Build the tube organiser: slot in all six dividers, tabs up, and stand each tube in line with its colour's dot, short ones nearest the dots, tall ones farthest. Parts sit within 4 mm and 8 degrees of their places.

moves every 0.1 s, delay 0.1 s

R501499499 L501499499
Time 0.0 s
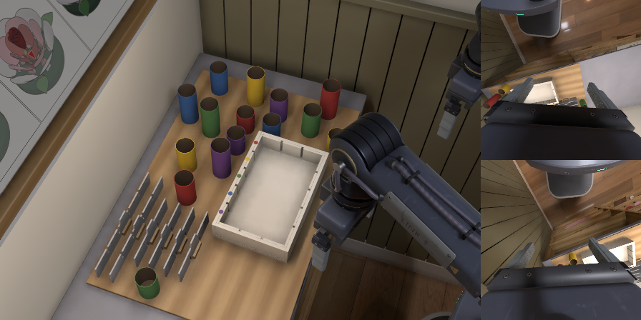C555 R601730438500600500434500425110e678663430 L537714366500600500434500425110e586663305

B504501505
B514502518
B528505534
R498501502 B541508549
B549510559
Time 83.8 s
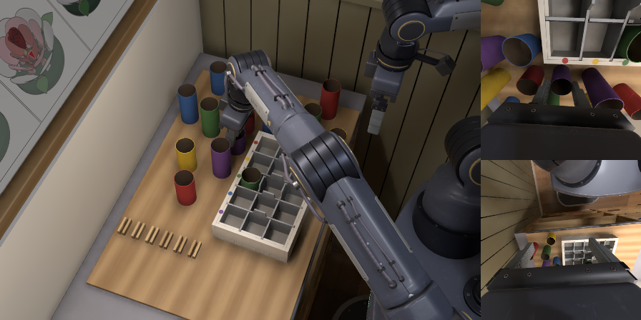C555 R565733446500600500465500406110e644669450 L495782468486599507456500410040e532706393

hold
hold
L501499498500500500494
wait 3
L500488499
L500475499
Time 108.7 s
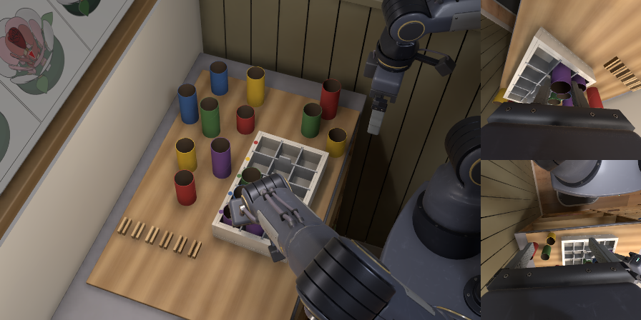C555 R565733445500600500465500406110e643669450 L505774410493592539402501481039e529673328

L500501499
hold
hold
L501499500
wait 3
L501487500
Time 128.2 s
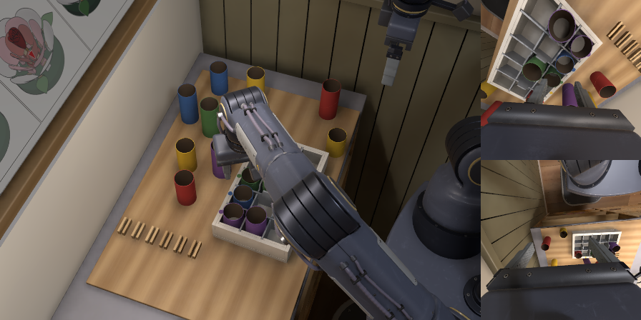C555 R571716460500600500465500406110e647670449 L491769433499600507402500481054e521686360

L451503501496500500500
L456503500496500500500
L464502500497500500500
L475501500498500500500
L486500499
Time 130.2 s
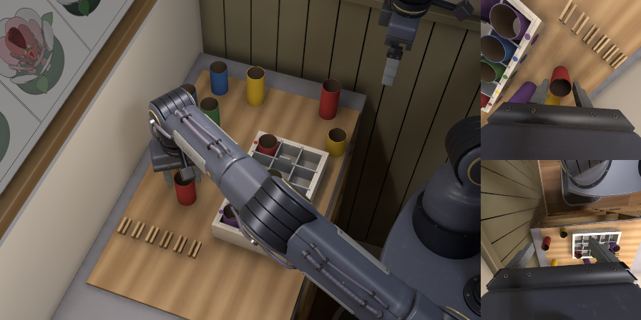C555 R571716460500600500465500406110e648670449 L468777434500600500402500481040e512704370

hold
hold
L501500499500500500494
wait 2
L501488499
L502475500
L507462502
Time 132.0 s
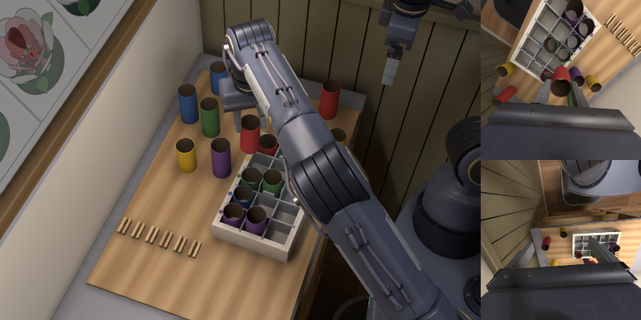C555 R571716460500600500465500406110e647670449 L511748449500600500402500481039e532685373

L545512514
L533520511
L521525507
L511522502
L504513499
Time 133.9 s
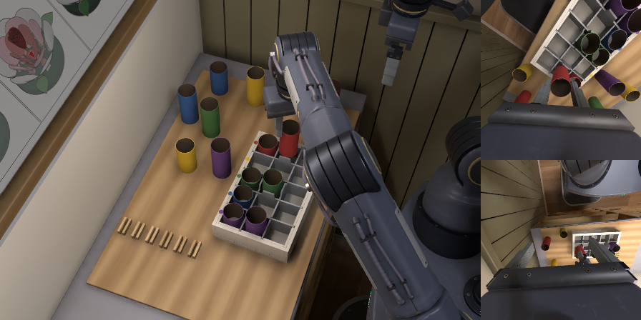C555 R571716460500600500465500406110e647670449 L524762454500600501402500480039e535685377

L501505498
L501505498
L500505499
L500505499
L500505499
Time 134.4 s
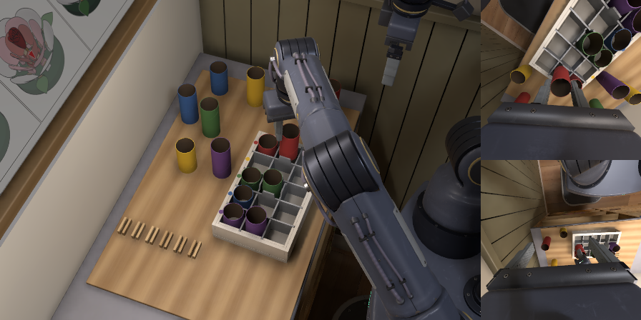C555 R571716460500600500465500406110e647670449 L524765454500600501402500480039e534686378

L500504499
L501504498
L501505498
L500505499
L500505499
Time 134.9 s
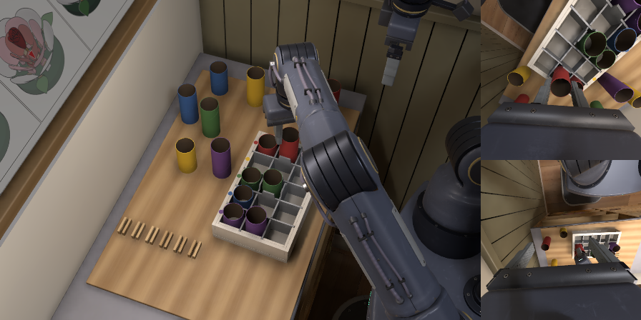C555 R571716460500600500465500406110e647670449 L524768454500600501402500480039e534687378

L501505499
L501505499
L500504499
L500505498
L501505498
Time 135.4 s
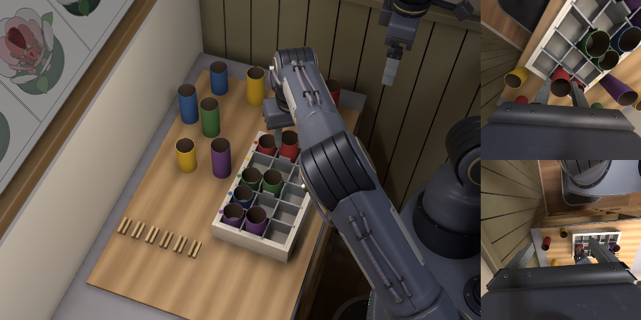C555 R571716460500600500465500406110e647670449 L524771454500600501402500480039e534688379

L501505499
L501505499
L501505499
L501504499
L500503499500500500511
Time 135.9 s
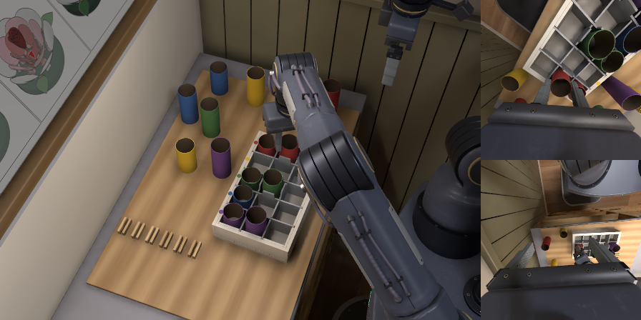C555 R571716460500600500465500406110e647670449 L524774454500600501402500480039e533689380

L500501499
hold
hold
hold
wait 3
R501491500 L501489499
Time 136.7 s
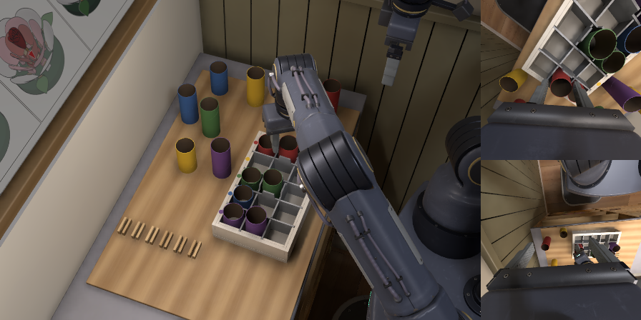C555 R571716460500600500465500406110e647670449 L524775454500600501402500480050e533689380

R503481503 L502480499500500500503
R505475509 L508479501
R507474515 L516486505
R507479516 L527495510
R506485513 L536504514
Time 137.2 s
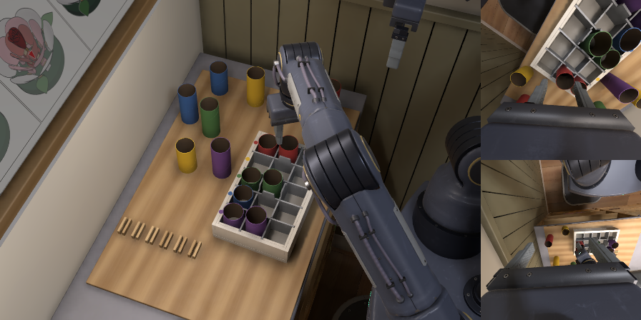C555 R573705465499600500465499406110e646669449 L528767456500600501402500480053e537687381

R506486513 L540510515
R507485515 L541511515
R506488514 L536511513
R505493510 L529511510
R503497504 L516510505500500500500
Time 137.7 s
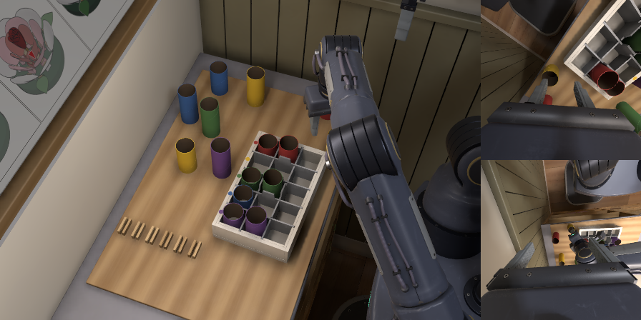C555 R576699473499600500465499406110e644669449 L549773464500600500402500480053e546689389

L507508502
L502504500
hold
L501499499
hold
L501501499
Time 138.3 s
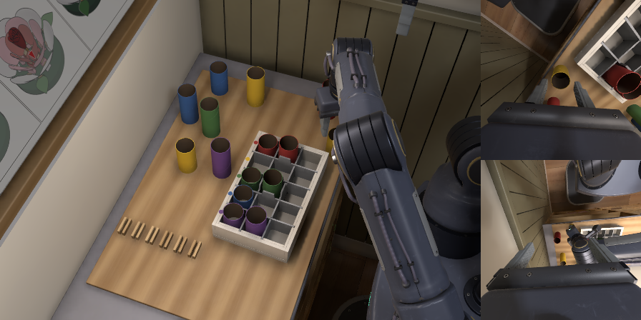C555 R576698474500600500465500406110e644669449 L552776465500600500402500480053e547691391

L500508498
L500516498
L500517498
L501512499
L501505499
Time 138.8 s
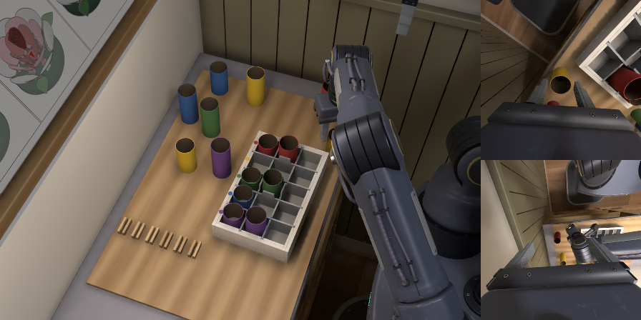C555 R576698474500600500465500406110e644669449 L551782465500600500402500480053e546693392

hold
hold
L500499499500500500483
hold
hold
hold
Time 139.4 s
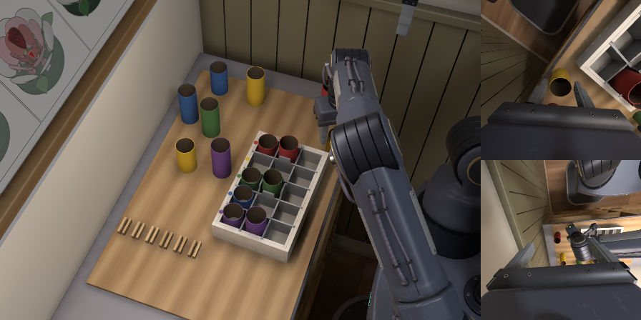C555 R576698474500600500465500406110e644669449 L551783465500600500402500480053e546693393

hold
hold
hold
hold
L500489498500500500493
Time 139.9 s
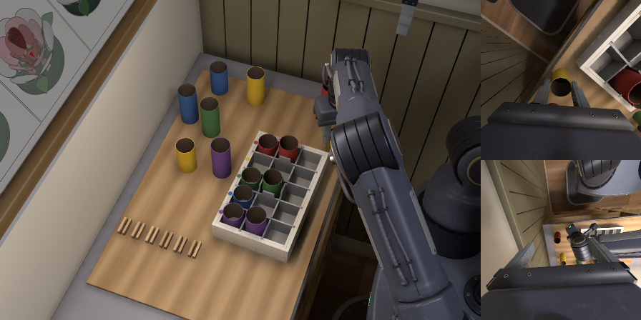C555 R576698474500600500465500406110e644669449 L551783465500600500402500480040e546693393

L498476498500500500504
L493463496
L486458493
L475458489e489488482
L467464485
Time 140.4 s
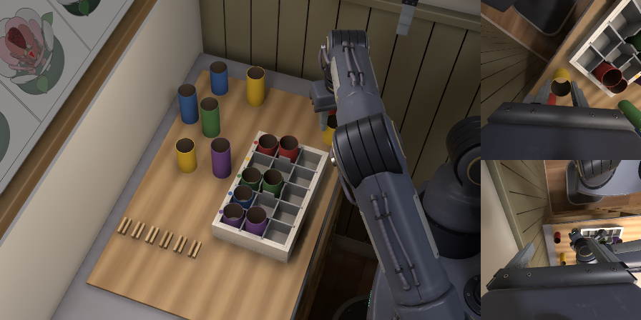C555 R576698474500600500465500406110e644669449 L545765462500600500402500480039e544687386

L464473484
L466482485
L472490488
R501499499 L478494490
L475496488
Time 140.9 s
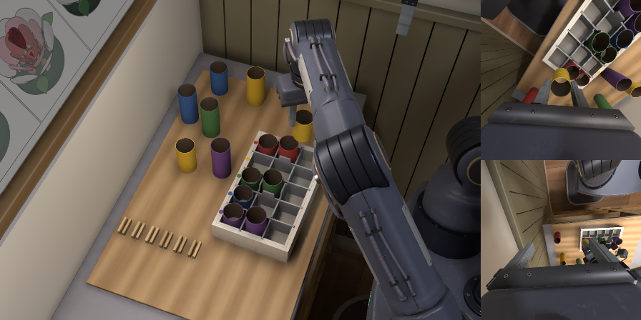C555 R576698474500600500465500406110e644669449 L529756456500600500402500480039e538684379

L467498485
L461505483
L461514483
L472523487
L483528492500500501500
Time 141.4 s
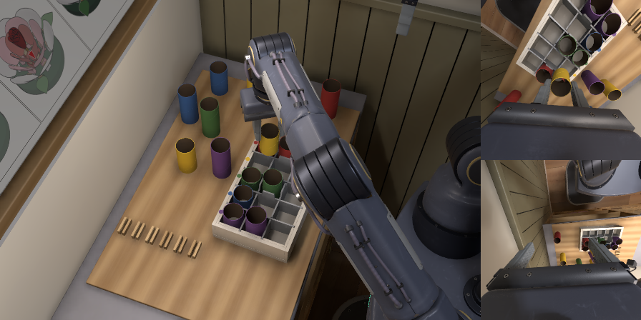C555 R576698474500600500465500406110e644669449 L510761448501600500402501480039e530687374

L493522496
L498513498
L500505498
hold
L501499499
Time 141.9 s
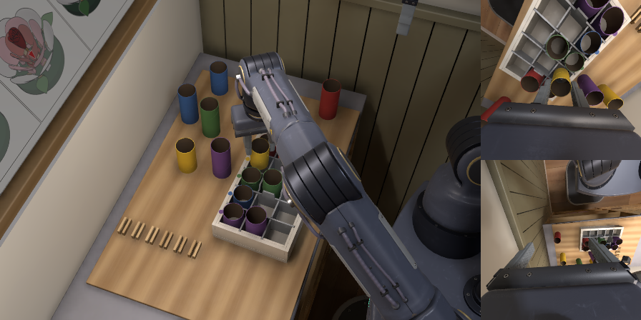C555 R576698474500600500465500406110e645669449 L508768448500600500402500480039e528689374

hold
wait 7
L500501499
L501503499
L501504499
L501505499
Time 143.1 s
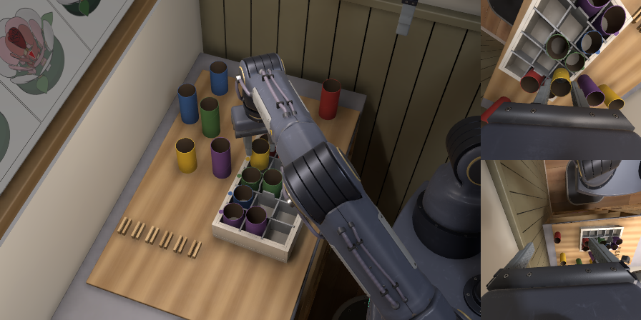C555 R576698474500600500465500406110e644669449 L508770448500600500402500480039e528689375

L500505498
L500505498
L501505499
L501505499
L501505499
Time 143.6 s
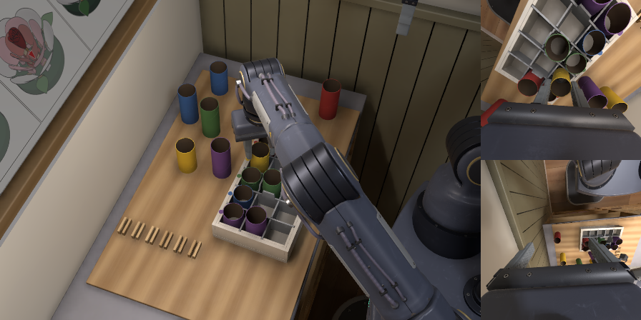C555 R576698474500600500465500406110e645669449 L508773448500600500402500480039e527690375

L500505499
L500505499
L500505499
L501505499
L501505498
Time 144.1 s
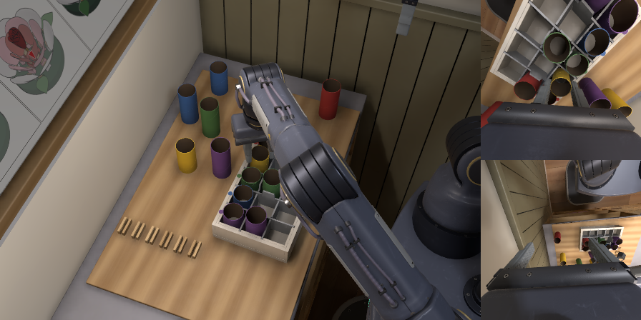C555 R576698474500600500465500406110e645669449 L508776448500600500402500480039e527691376

L501505498
L500505499
L500505499
L501505499
L501504499500500500511
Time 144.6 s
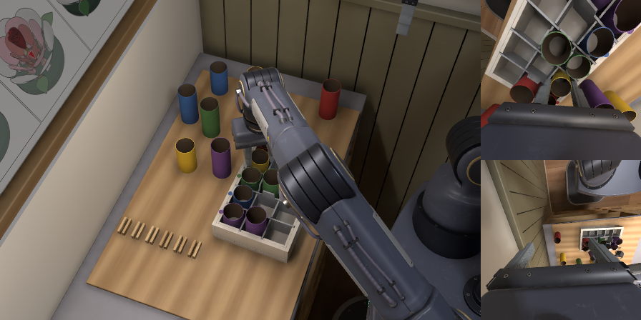C555 R576698474500600500465500406110e645669449 L508780448500600500402500480039e526692377

hold
L501499499
hold
hold
hold
hold
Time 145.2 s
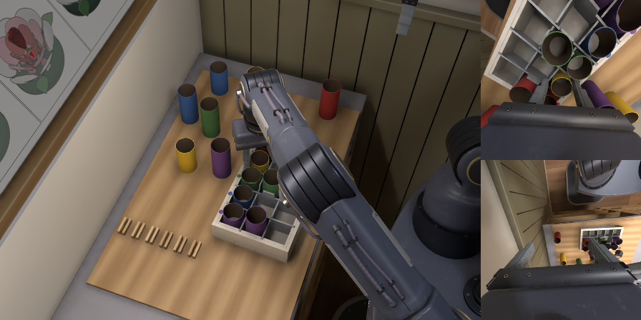C555 R576698474500600500465500406110e645669449 L508780448500600500402500480050e526692377

hold
L499489499
L497478499501500500503
L491468501503500501500
L483465502505500501500
L471470504508500501500
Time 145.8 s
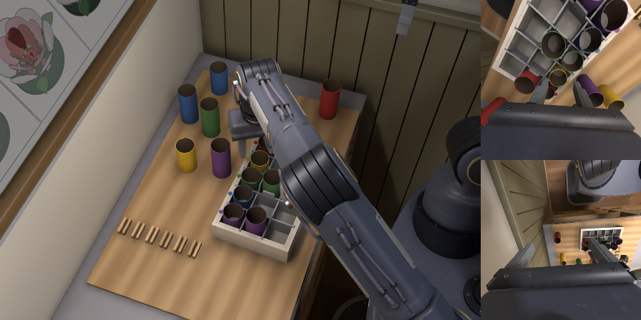C555 R576698474500600500465500406110e645669449 L504768448499600504402500480053e527689373

L462479506511500502500
L464490506510500502500
L471496505509500502500
L476501504507500502500
L477502503507500502500
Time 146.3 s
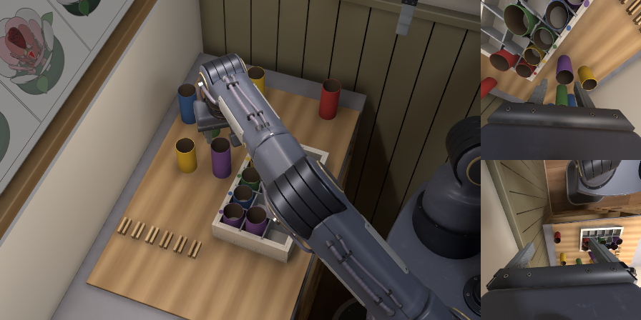C555 R576698474500600500465500406110e645669449 L486763452496598521402500480053e521692369

L470504505509500502500
L463507506511500502500
L465511506510500502500
L471512505508500502500
L482511503506500502500
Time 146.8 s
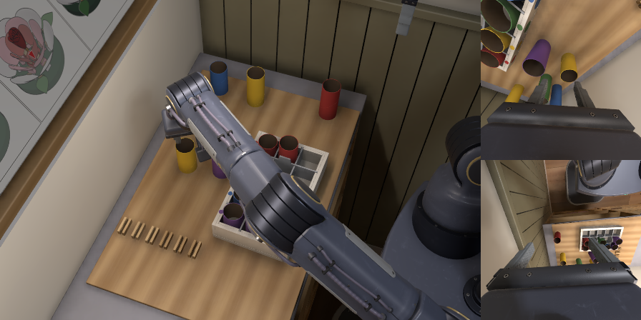C555 R576698474500600500465500406110e645669449 L469768456493593536402500481053e513700368

L493508500
L499504499
hold
hold
hold
L500508499
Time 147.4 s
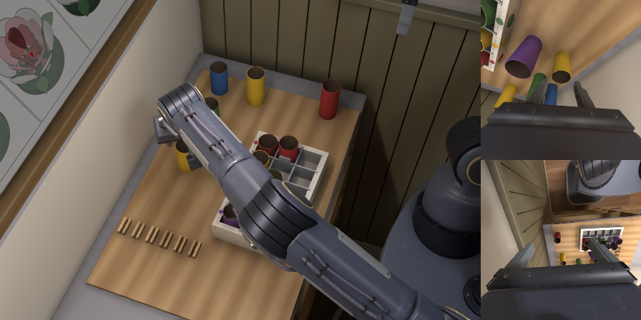C555 R576698474500600500465500406110e645669449 L468770456492592538402500480053e512701367

L501516498
L501517498
L500511499
L500505499
hold
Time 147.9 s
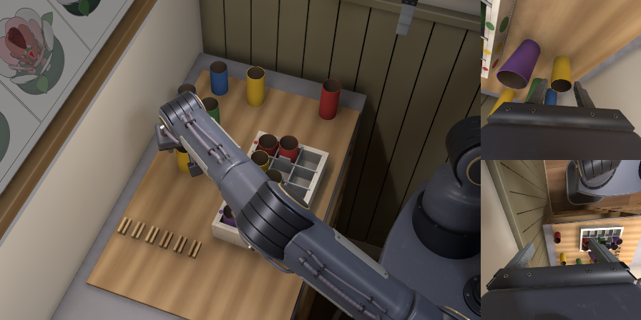C555 R576698474500600500465500406110e645669449 L468777456492592538402500480053e511704368

L501499498
L501499498500500500483
hold
hold
hold
hold
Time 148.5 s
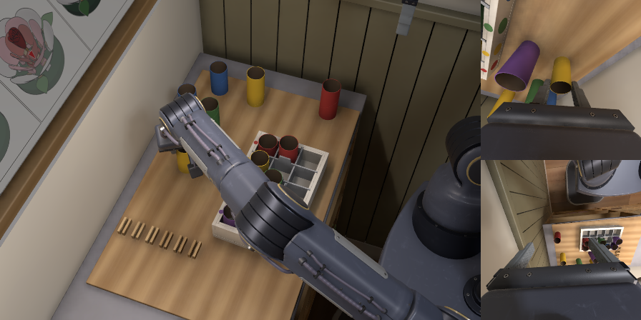C555 R576698474500600500465500406110e645669449 L468777456492592538402500480040e511703368

hold
L501500499500500500493
L501500499501500500504
hold
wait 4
L501488499
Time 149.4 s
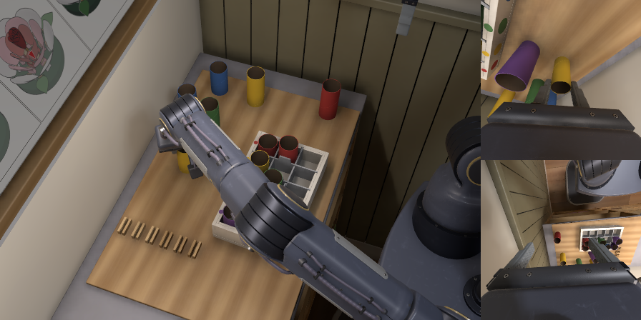C555 R576698474500600500465500406110e645669449 L468777455492592538402500480039e511703367

L501474499
L500458500
L502453499
L509451497
L520459494
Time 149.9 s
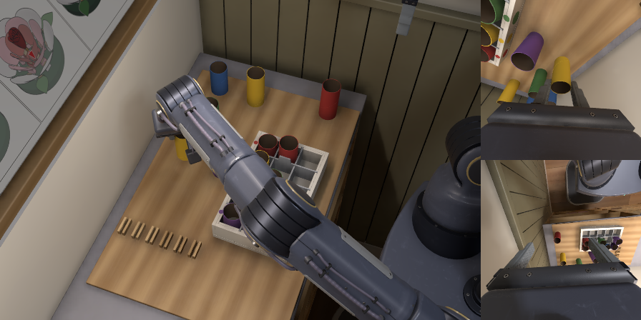C555 R576698474500600500465500406110e645669449 L469757455492592539402500480039e515696366

L534471491
L546482488
L551491486e517471477
L552495486
L551497487
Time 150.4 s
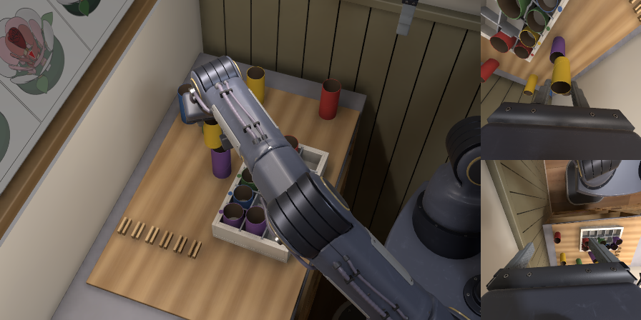C555 R576698474500600500465500406110e645669449 L490748450492592539402499480039e525680355

L551499487
L551503487
L548509487
L534519491
L522526494
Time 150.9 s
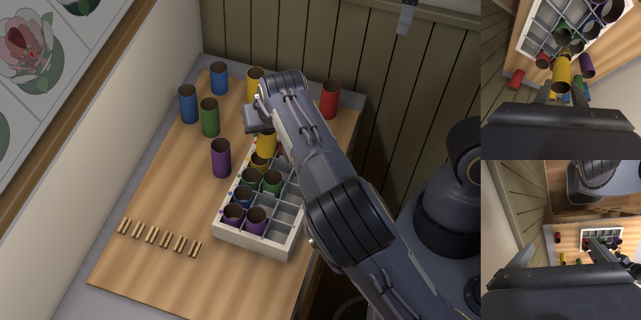C555 R576698474500600500465500406110e644669449 L515750444492592539402499480039e535671349

L510522496
L504515497
L501506499
hold
L500499499
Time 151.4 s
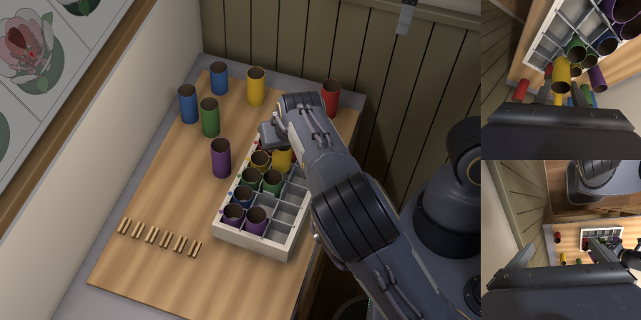C555 R576698474500600500465500406110e644669449 L519759443492592539402500480039e535672350

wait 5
L501499499
L502499499500500499500
L502500499
L501503499
L501505499
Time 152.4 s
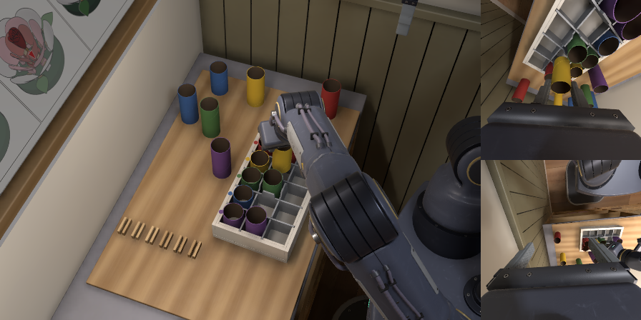C555 R576698474500600500465500406110e644669449 L519760443493592538402501480039e534672351

L501505498
L500504498
L500505499
L501505499
L501505499
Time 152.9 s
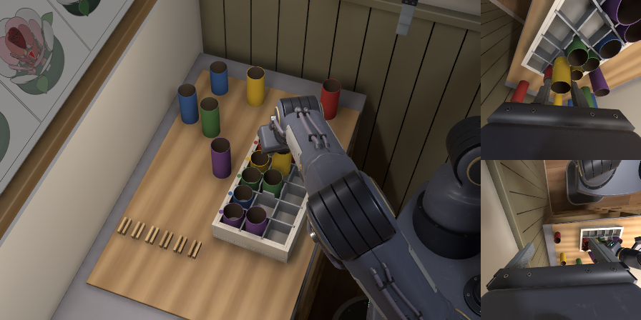C555 R576698474500600500465500406110e644669449 L519763443493592538402501480039e534673352

L501505498
L501505498
L500505499
L500505499
L501505499
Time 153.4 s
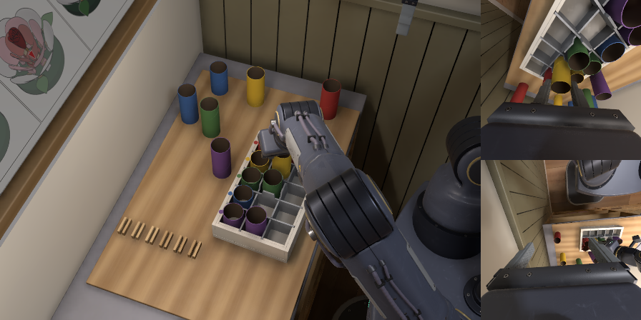C555 R576698474500600500465500406110e644669449 L519766443493592538402501481039e533674353

L501504499
L501504499
L501505499
L501505499
L501505499
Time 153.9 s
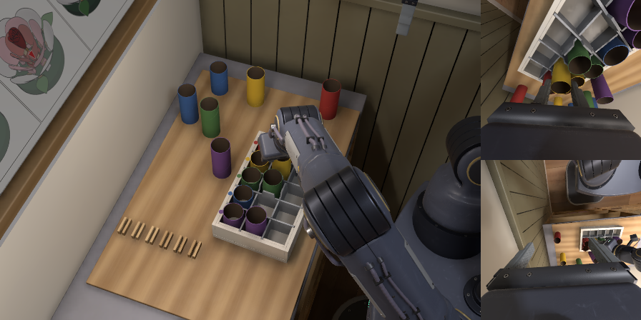C555 R576698474500600500465500406110e644669449 L519769443493592538402501480039e533674354

L500505498
L500505498
L500504499
L501505499
L501505499
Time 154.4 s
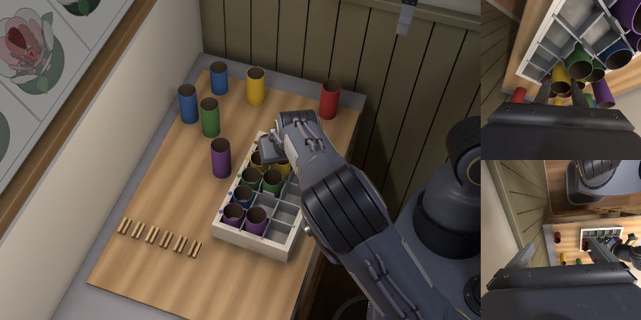C555 R576698474500600500465500406110e644669449 L519772443493592538402501480039e532675356

L501505498
L501503499500500500511
hold
hold
hold
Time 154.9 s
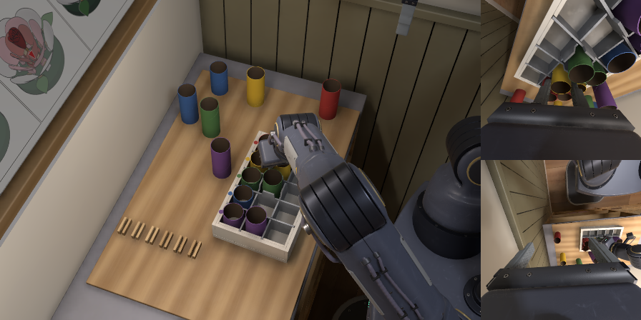C555 R576698474500600500465500406110e644669449 L519774443493592538402501480048e532676356

hold
hold
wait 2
L500490499
L499482499500500500503
L491483501498499499500
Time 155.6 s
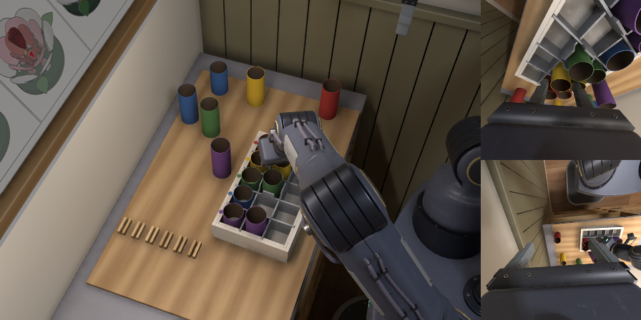C555 R576698474500600500465500406110e644669449 L519770443493592538402501480050e532675355

L481490503496497499500
L470494507494496499500
L461495509492496499500
L456496510491495498500
L457497510491495498500
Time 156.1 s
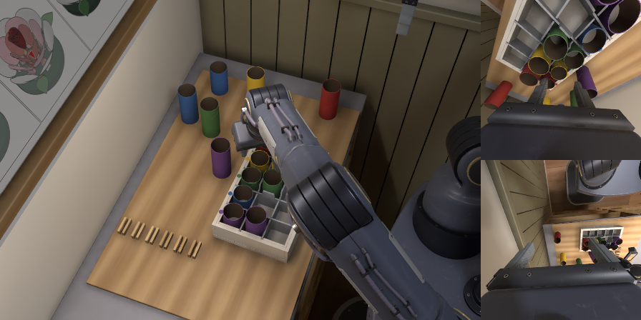C555 R576698474500600500465500406110e644669449 L502766448494596526404501474053e526682362

L461497509491495498500
L470497506493496499500
L481497504496498500500
L489498502498499500500
hold
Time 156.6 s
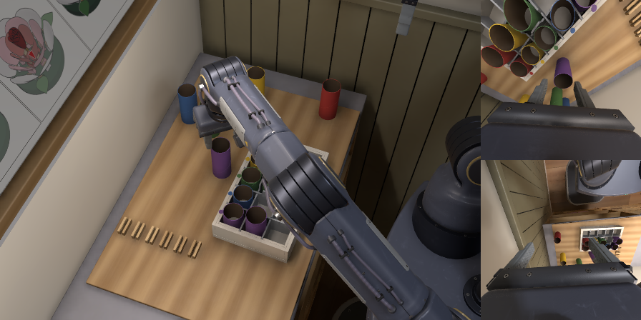C555 R576698474500600500465500406110e645669449 L487766451495599514405500468053e523693373

L499499499
hold
hold
L500508499
L500516499
L500517498
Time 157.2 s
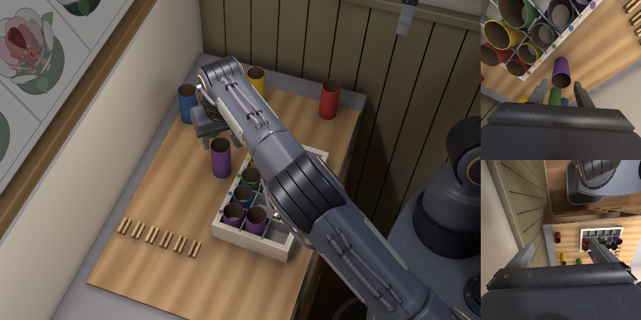C555 R576698474500600500465500406110e645669449 L487770452495599514405500468053e522694373

L501512499
hold
L501501499
hold
L500499498500500500483
hold
L501499499
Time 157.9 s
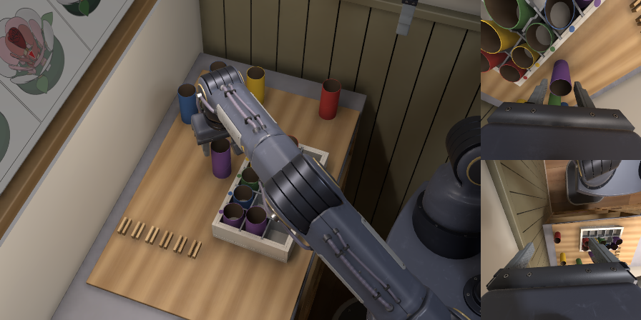C555 R576698474500600500465500406110e645669449 L487772451495599514405500468053e521695374

hold
hold
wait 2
L500499499500500500493
L500499499500500500504
hold
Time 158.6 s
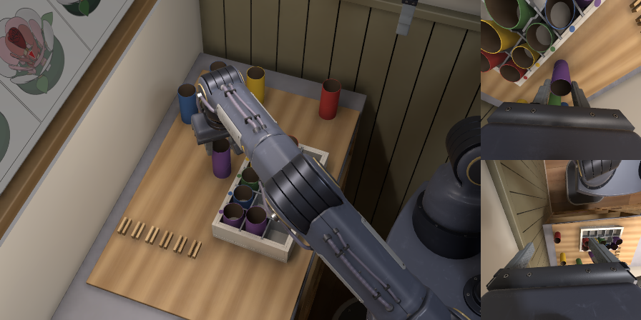C555 R576698474500600500465500406110e645669449 L487772452495599514405500468039e521695374

hold
L501499499501500500504
hold
hold
L501487498
L502473497
